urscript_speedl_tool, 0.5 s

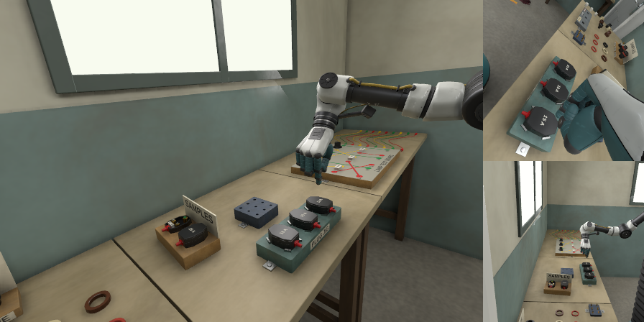R 185 252 579, -1 100 0, -69 0 -73, 0, tips 22 44 80, 17 50 125, 7 44 74, -10 40 66, -22 39 60. Base. Camera 375, -3 30 95, 100 9 0

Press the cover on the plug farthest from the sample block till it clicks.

speedl(in_tool([0.000, 0.000, -0.014, 0.00, 0.00, 0.00]), a=5)
rq_move(255)
set_thumb([0.000, 0.000, 0.000])
set_index([0.000, -0.002, -0.001])
set_middle([0.000, 0.000, 0.000])
set_ring([0.000, 0.000, 0.000])
set_little([0.000, 0.000, 0.000])
set_base([0.000, 0.000, 0.000])
